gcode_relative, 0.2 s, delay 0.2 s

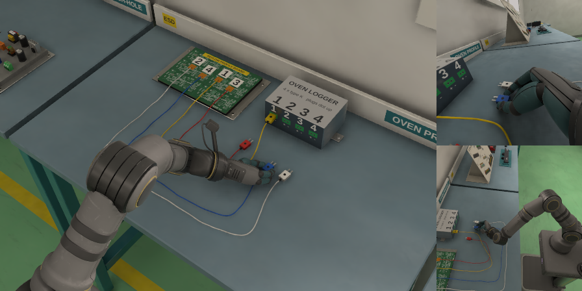R 603 -37 11, 81 -7 -58, -9 -100 0, 7, tips 13 25 105, 13 52 106, 5 36 62. Base. Camera -32 -485 965, 49 45 -75, 64 -77 -5

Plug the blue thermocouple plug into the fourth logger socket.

G91 G1 X17.1 Y-11.5 Z19.9 A0.0 B0.0 C1.3 S0.0
M100 (thumb) -0.2 -6.3 2.6
M100 (index) -1.1 6.1 2.2
M100 (middle) 0.0 0.1 -1.6
